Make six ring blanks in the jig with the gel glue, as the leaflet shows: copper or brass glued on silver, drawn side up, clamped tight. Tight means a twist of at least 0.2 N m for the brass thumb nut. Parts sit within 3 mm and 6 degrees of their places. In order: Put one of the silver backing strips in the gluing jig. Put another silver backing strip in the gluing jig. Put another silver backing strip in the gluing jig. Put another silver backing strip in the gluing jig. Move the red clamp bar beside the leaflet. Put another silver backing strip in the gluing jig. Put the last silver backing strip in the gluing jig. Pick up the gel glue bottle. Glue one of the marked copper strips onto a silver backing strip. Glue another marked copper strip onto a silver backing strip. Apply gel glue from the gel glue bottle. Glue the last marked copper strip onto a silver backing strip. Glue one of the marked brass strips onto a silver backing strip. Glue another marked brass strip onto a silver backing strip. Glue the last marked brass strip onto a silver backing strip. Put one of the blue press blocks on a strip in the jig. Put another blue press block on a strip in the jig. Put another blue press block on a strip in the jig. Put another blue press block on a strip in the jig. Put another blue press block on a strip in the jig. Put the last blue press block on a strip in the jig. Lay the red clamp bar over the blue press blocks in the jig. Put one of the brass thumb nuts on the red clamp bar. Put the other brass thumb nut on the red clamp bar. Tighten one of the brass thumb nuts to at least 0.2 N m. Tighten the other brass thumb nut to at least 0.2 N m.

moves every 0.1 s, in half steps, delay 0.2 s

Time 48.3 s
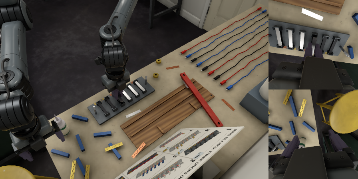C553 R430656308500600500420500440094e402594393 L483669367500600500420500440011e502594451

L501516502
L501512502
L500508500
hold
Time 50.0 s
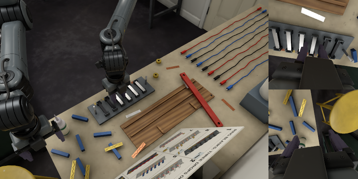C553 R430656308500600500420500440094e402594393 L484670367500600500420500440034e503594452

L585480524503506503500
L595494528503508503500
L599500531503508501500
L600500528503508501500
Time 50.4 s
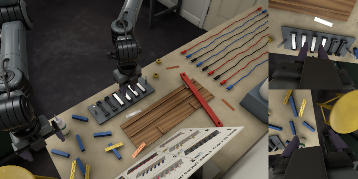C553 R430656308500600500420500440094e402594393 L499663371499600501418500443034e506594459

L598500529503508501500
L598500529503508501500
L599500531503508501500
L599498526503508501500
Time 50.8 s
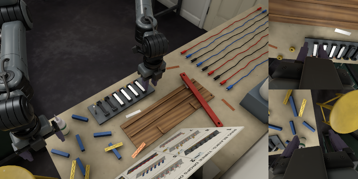C553 R430656308500600500420500440094e402594393 L521663378498600503414500449034e505593464

L597500527503508501500
L598500529503506501500
L595500528503506501500
L582500523502506499500
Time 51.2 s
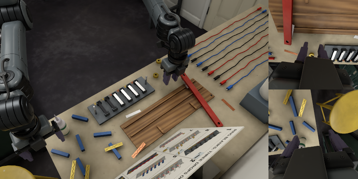C553 R430656308500600500420500440094e402594393 L543663385496600505411499454034e505594461

L561498519500504500500
L536500513500504500500
L515500504
hold
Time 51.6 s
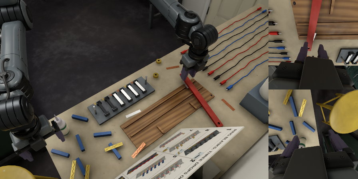C553 R430656308500600500420500440094e402594393 L559663390496600506410499457034e507594458

hold
hold
L508506483
L515510465
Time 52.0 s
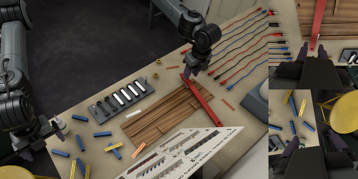C553 R430656308500600500420500440094e402594393 L560663390496600506409499458034e508594458

L523512448
L526518440
L526520436
L525520439
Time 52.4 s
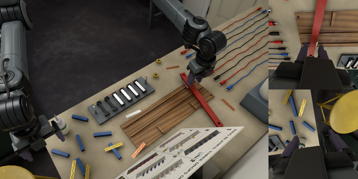C553 R430656308500600500420500440094e402594393 L565666380496600507409499458034e514594448

L521528454
L515536469
L507532486
L500520496
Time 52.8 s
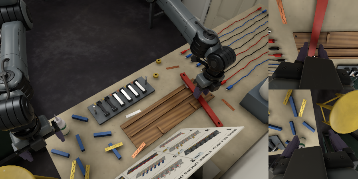C553 R430656308500600500420500440094e402594393 L569672370496600507409499458034e521591437

L498510501
hold
hold
hold
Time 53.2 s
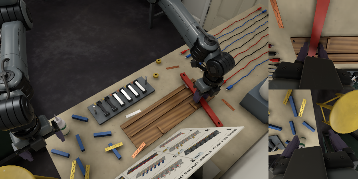C553 R430656308500600500420500440094e402594393 L569675369496600506409499458034e522591436

L500500500500498500466
hold
L502500499500500500500
hold
hold
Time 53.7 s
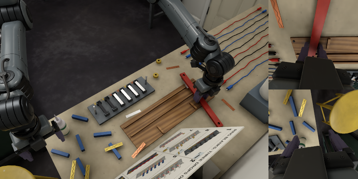C553 R430656308500600500420500440094e402594393 L569675369496600506409499458024e522591435

hold
L500492500
L500478500
L497464499500506500500
L493454499498516501500
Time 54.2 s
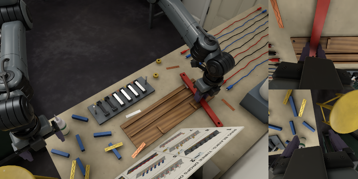C553 R430656308500600500420500440094e402594393 L569674369496600506409499458024e522591436

L479452498498530501500
L462462499496542502500
L451478498496550502500
L446490497496552502500
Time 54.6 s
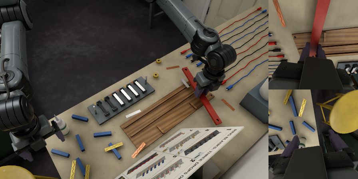C553 R430656308500600500420500440094e402594393 L566665369497600506403498474024e518592441

L449494489496552502500
L452498480496552502500
L461498465496552500500
L471498454497552499500
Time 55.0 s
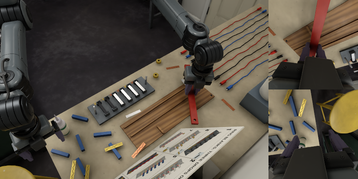C553 R430656308500600501420500440094e402594393 L554663368498600504401497514024e515593445

L483498446497550499500
L491502445496550500500
L492514453496550502500
L495526463497548499500
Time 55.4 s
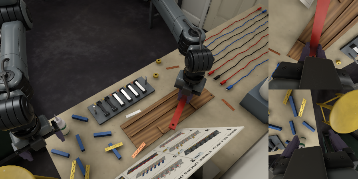C553 R430656308500600500420500440094e402594393 L548664357500600502415499552024e520592438

L498532475497540499500
L500530489497526499500
L501526497500512500500
L500520500500504500500
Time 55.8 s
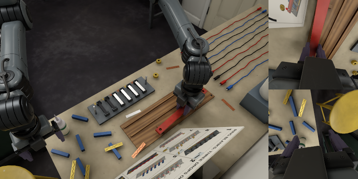C553 R430656308500600500420500440094e402594393 L547671350500600500437500578024e525589432

L501512497
hold
hold
L500496500
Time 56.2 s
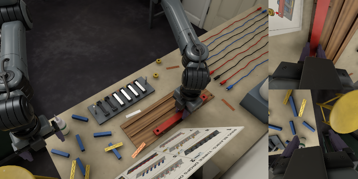C553 R430656308500600500420500440094e402594393 L548675350500600500440500580024e527589431

hold
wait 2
L501500497500500500514
L502500499500500500510
L500500500
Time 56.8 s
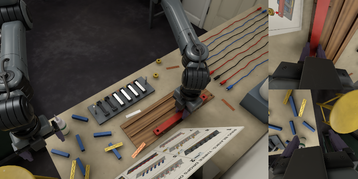C553 R430656308500600500420500440094e402594393 L547675350500600500439500580024e527589431

hold
hold
L500490500
L499474503
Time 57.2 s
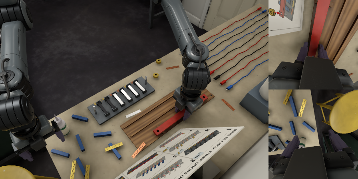C553 R430656308500600500420500440094e402594393 L548675350500600500439500580034e527589431

L500460511497490499500
L503452523492478497500
L509460544486464498500
L513476564481452497500
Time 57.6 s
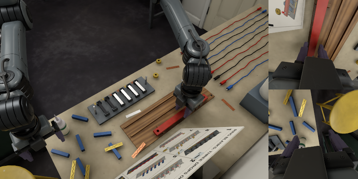C553 R430656308500600500420500440094e402594393 L548668351501600498435502576034e523591437

L515488574479446498500
L515496574478446501500
L515500574477448502500
L514500577476448504500
